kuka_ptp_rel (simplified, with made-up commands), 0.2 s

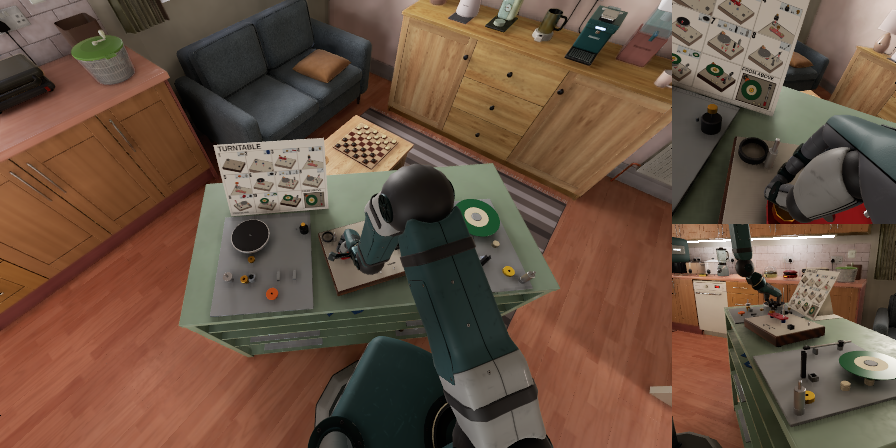R joints -51 59 115 -37 34, 370 426 94, -15 35 -93, 91 40 0, 0, tips 19 46 122, 17 54 124, 6 43 70. Torso joints 845. Base. Head 32 58. Camera -1 210 942, 45 28 -85, 53 -85 0

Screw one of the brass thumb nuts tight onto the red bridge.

PTP_REL {A1 -0.10, A2 -1.75, A3 0.53, A4 1.82, A5 -4.82}
GRIP(11.6)
SET_thumb({thumb_x -2.1, thumb_y -30.7, thumb_z 5.9})
SET_index({index_x -3.1, index_y 24.9, index_z 6.2})
SET_middle({middle_x 0.8, middle_y 0.0, middle_z 0.9})
